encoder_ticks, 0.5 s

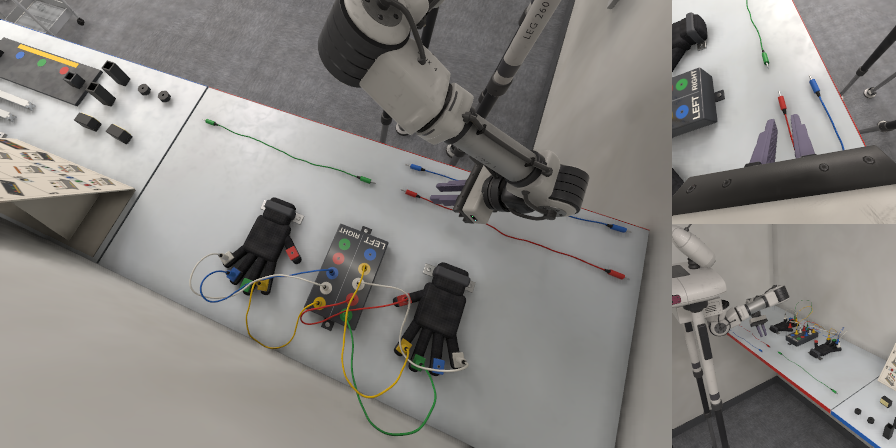R joints 11 107 -112 116 103 -102 9, 567 147 916, 0 -64 -77, -100 -1 0, 21. Torso joints 675. Base. Camera 873 119 1534, -21 -21 -95, -50 86 -7
2172,3265,770,3367,3220,884,2148,21,675,0,0,2048

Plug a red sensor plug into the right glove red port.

2161,3260,756,3364,3211,885,2147,21,676,0,0,2048
